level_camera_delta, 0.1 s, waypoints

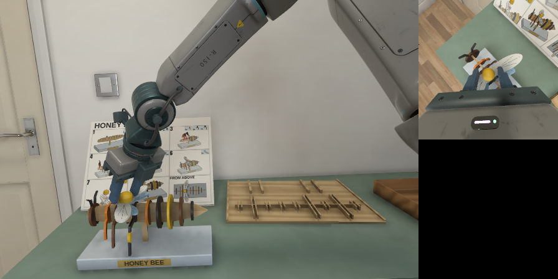R -194 212 537, -42 85 32, 61 0 79, 43. Base. Camera 355, -1 18 98, 100 4 0

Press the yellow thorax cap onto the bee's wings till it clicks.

R500480499501501500500
